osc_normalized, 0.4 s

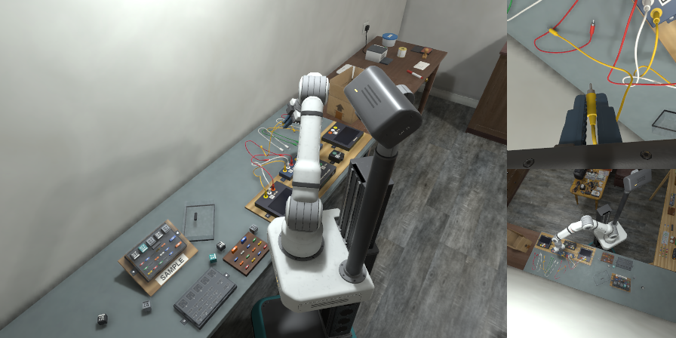R -23 -614 279, 47 -24 -85, -3 96 -28, 9. Base. Camera 314 731 1279, -9 -73 -68, -99 16 -4

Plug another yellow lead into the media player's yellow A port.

[-0.238, 0.394, -0.308, 0.153, -0.120, -0.177, 0.99, 0.000, 0.000, 0.000]
